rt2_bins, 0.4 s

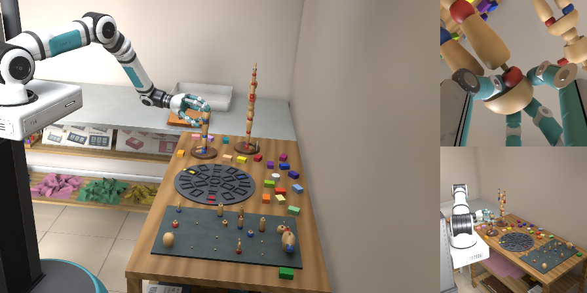R 498 577 190, 99 -5 -12, 12 -1 99, 25, tips 0 -26 147, 34 -11 148, 10 14 150, -11 15 149, -86 -28 146. Base. Camera 946 -1011 790, -21 89 -41, 96 26 6

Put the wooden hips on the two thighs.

0 128 128 123 128 128 128 239 128 128 128 128 128 128 128 128 128 128 128 128 128 128 128 128 128 128
